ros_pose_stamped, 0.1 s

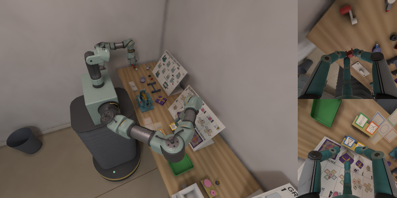R 463 -338 221, 0 0 -100, 0 100 0, 44, tips 0 -30 146, 26 15 147, -26 15 147. L 399 571 130, 0 0 -100, 99 -17 0, 15, tips 0 25 146, 8 -7 147, -9 -7 146. Base. Camera 40 -667 1008, 29 60 -75, 92 -39 4
right_pose: {position: {x: 0.4625, y: -0.3377, z: 0.2212}, orientation: {x: 0.000, y: 1.000, z: -0.002, w: 0.000}}
right_gripper: {position: 0.0438}
right_thumb: {thumb_x: 0.0000, thumb_y: -0.0300, thumb_z: 0.1464}
right_index: {index_x: 0.0257, index_y: 0.0151, index_z: 0.1466}
right_middle: {middle_x: -0.0258, middle_y: 0.0151, middle_z: 0.1467}
left_pose: {position: {x: 0.3988, y: 0.5711, z: 0.1301}, orientation: {x: -0.765, y: -0.644, z: -0.001, w: 0.001}}
left_gripper: {position: 0.0151}
left_thumb: {thumb_x: 0.0000, thumb_y: 0.0246, thumb_z: 0.1461}
left_index: {index_x: 0.0085, index_y: -0.0068, index_z: 0.1466}
left_middle: {middle_x: -0.0089, middle_y: -0.0067, middle_z: 0.1460}
base: {forward: 0.0000, left: 0.0000, turn_left: 0.000}

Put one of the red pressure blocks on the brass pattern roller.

right_pose: {position: {x: 0.4627, y: -0.3373, z: 0.2211}, orientation: {x: 0.000, y: 1.000, z: -0.001, w: 0.000}}
right_gripper: {position: 0.0440}
right_thumb: {thumb_x: 0.0000, thumb_y: -0.0295, thumb_z: 0.1465}
right_index: {index_x: 0.0261, index_y: 0.0153, index_z: 0.1467}
right_middle: {middle_x: -0.0261, middle_y: 0.0153, middle_z: 0.1468}
left_pose: {position: {x: 0.3983, y: 0.5705, z: 0.1348}, orientation: {x: -0.766, y: -0.643, z: 0.000, w: 0.002}}
left_gripper: {position: 0.0006}
left_thumb: {thumb_x: 0.0000, thumb_y: 0.0063, thumb_z: 0.1374}
left_index: {index_x: 0.0086, index_y: 0.0055, index_z: 0.1435}
left_middle: {middle_x: -0.0086, middle_y: 0.0054, middle_z: 0.1428}
